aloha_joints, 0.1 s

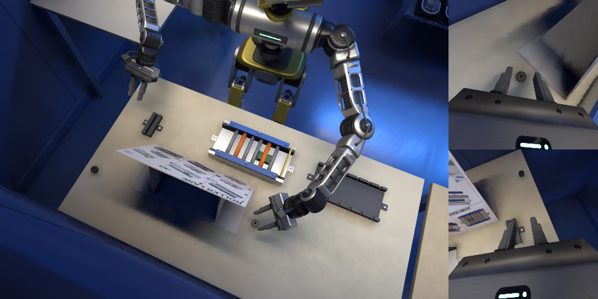R joints 108 103 -108 135 -127 61 51, 403 -403 1001, 70 -13 -70, -18 -98 0, 30. L joints 68 33 -66 55 -79 55 -49, 656 169 911, 40 -60 -70, -83 -56 0, 44. Torso joints 405. Base. Camera 889 117 1979, -37 -13 -92, -35 94 1
[1.189, 0.567, -1.147, 0.955, -1.382, 0.954, -0.849, 0.40, 1.887, 1.800, -1.892, 2.364, -2.219, 1.060, 0.897, 0.27, 0.405, 0.000, 0.000, 0.000]

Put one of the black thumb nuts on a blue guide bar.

[1.182, 0.549, -1.147, 0.927, -1.381, 0.945, -0.867, 0.40, 1.887, 1.800, -1.893, 2.362, -2.219, 1.059, 0.897, 0.27, 0.405, 0.000, 0.000, 0.000]
